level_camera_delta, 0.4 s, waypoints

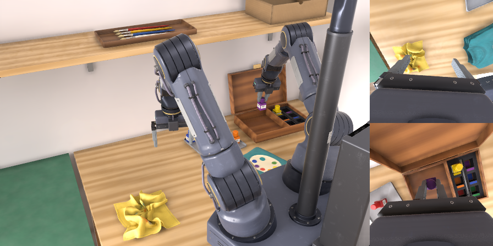R 345 823 1585, -6 93 35, 98 0 17, 23. L -55 730 1097, -1 100 7, 99 0 12, 110. Base. Camera 962, -1 51 86, 100 2 0

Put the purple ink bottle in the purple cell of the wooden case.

R623509571500493501496 L500500500 B500500500
